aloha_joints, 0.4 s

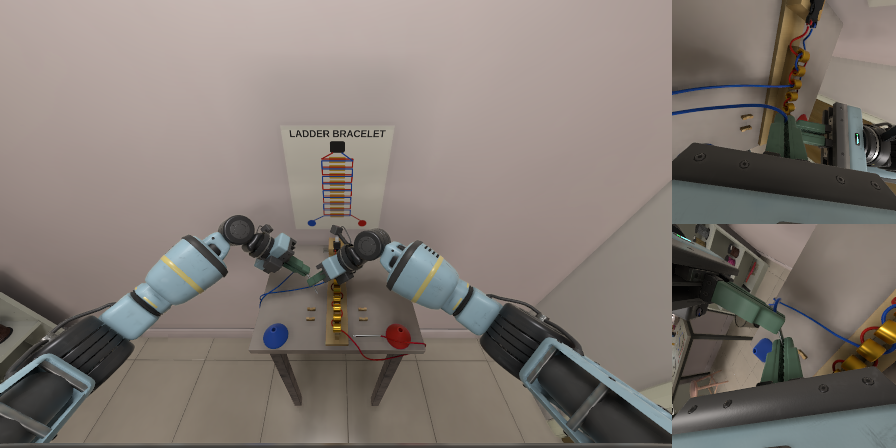R joints 65 14 -60 77 79 -62 0, 509 63 104, 1 71 -70, 71 -50 -50, 3. L joints 62 29 -49 80 89 -73 31, 532 89 120, 0 -71 -71, 0 -71 71, 3. Torso joints 488. Base. Head 0 40. Camera 137 0 621, 77 0 -64, 0 -100 0
[1.089, 0.501, -0.848, 1.395, 1.546, -1.267, 0.547, 0.03, 1.142, 0.247, -1.047, 1.352, 1.382, -1.081, -0.003, 0.03, 0.488, 0.000, 0.000, 0.000, 0.000, 0.699]

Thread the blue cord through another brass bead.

[1.089, 0.501, -0.848, 1.395, 1.546, -1.267, 0.547, 0.00, 1.141, 0.248, -1.046, 1.353, 1.382, -1.080, -0.003, 0.24, 0.488, 0.000, 0.000, 0.000, 0.000, 0.699]
